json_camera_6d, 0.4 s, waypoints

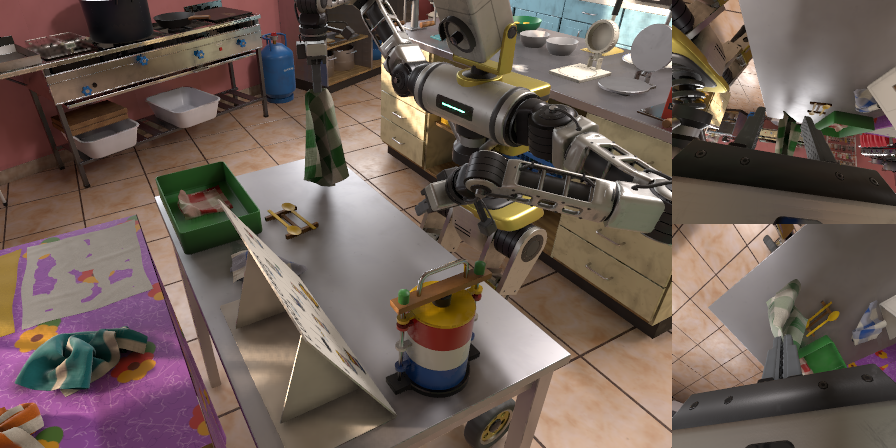R -48 -354 1292, 4 83 56, 11 56 -82, 2. L 200 -36 1032, -24 23 94, -93 23 -29, 51. Base. Camera 757, -4 -83 -56
{"right": {"position": [-0.048, -0.354, 1.292], "rotation": [0.993, -0.096, 0.068, 0.110, 0.555, -0.824], "gripper": 0.002}, "left": {"position": [0.200, -0.036, 1.032], "rotation": [0.288, 0.944, -0.160, -0.928, 0.234, -0.290], "gripper": 0.051}, "base": [0.000, 0.000, 0.000]}

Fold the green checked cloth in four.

{"right": {"position": [-0.021, -0.346, 1.235], "rotation": [0.999, -0.022, -0.041, -0.022, 0.558, -0.830], "gripper": 0.000}, "left": {"position": [0.200, -0.037, 1.032], "rotation": [0.288, 0.944, -0.160, -0.928, 0.234, -0.290], "gripper": 0.051}, "base": [0.000, 0.000, 0.000]}
